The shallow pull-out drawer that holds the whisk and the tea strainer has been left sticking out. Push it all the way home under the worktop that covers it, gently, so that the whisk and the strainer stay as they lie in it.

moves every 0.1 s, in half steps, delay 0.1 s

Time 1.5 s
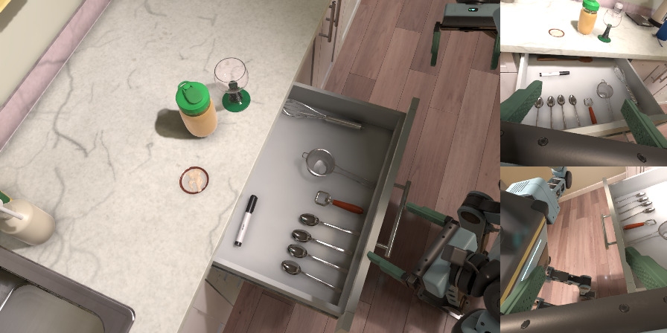C564 R597693394484550415405516528110e650727461 L543689303435545561567497574110e572725221

hold
R500496500 L500496500
R500488500e502486500 L500488500e498490502
R502476498e504474500 L502478500e496482504
R502466498e506464498 L502468498e498472502
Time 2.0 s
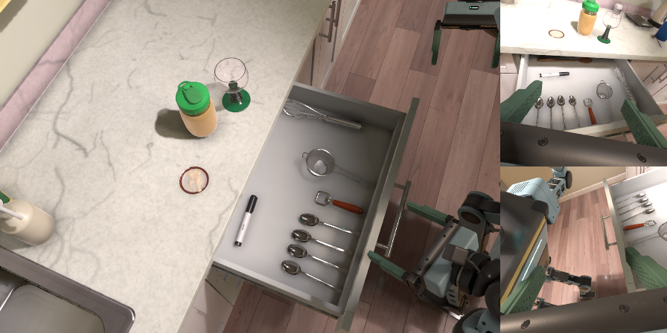C564 R597691394484550415405516528110e650726461 L543687303435545561567497574110e572724221

R500460500e506456498 L502458498e500460500
R500450500e504450496 L500448500e498450500
R500446500500500502500e502446496 L500446502500500502500e498446500
R502448500e502448496 L500448500e500450498
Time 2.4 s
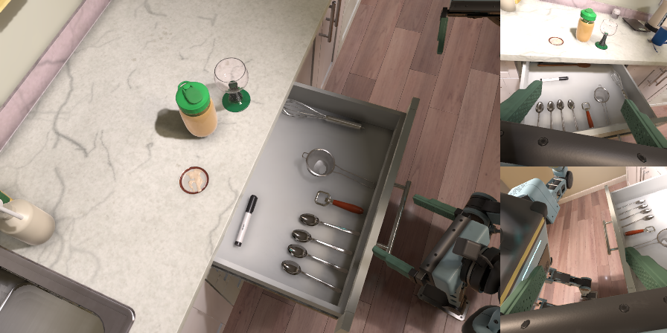C564 R597681394484550415405516528110e651716461 L544676302435545561567497574110e571715222

R502454500e504454496 L500454500e502456498
R500458500e504454496 L500458500e502460498
R500458500e506454496 L500458500e502460500
R500452500e506450496 L502452500502500500500e502454498
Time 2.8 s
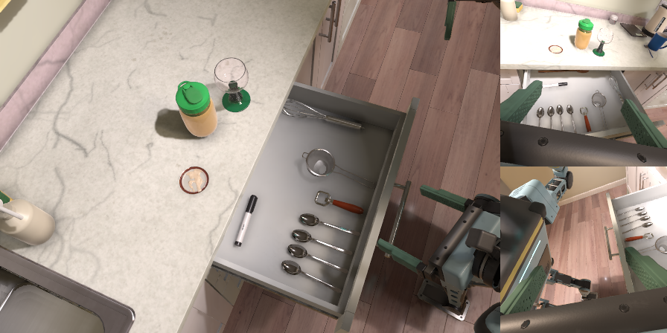C564 R598670394484550415405515528110e651705460 L544666302434544561567497574110e571704221

R500454500e506448496 L502452500e504454498
R500456500502500500500e506450496 L502456500e504456498
R500460500e508456496 L500462500e504462498
R500460500e508458494 L500462498e504462498
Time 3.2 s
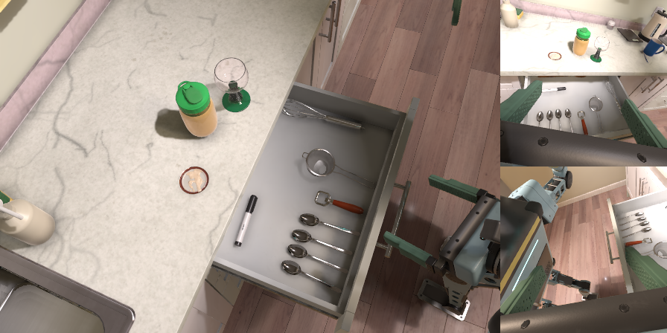C564 R598660394483551416405515528110e653694459 L544656302434544561567497574110e572694221

R502460500e510456494 L500460498e506462498
R502460500e512454494 L502458500e506458496
R500460500e512454492 L502460500e506458496
R500462500e514454490 L500460500e508460496
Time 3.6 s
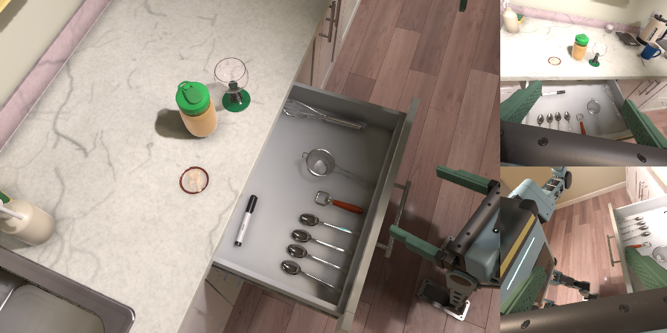C564 R598651394483551416405515528110e655684458 L544647302434544561567497574110e573685220

R500462500e516452488 L498462500e510458496
R498468502e520454488 L498468502e512462496
R496478502498500500500e520462488 L498478504e510472496
R496490504498502498500e514480490 L498490504498500498500e506484498
